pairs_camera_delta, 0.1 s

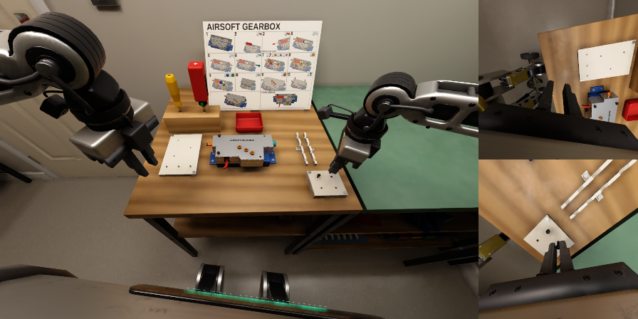R 256 20 456, 0 62 79, 48 -69 54, 8. L -191 12 351, 0 62 79, 37 -73 57, 19. Base. Head 6 52. Camera 436, 0 -62 -79

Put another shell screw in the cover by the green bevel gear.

R: position x=-49 y=-22 z=-13 rotation rx=+0.0 ry=+0.1 rz=-0.2 grip=-8 | L: position x=+0 y=+0 z=+0 rotation rx=-0.1 ry=+0.0 rz=+0.0 | base forward=+0 left=+0 turn_left=+0.0
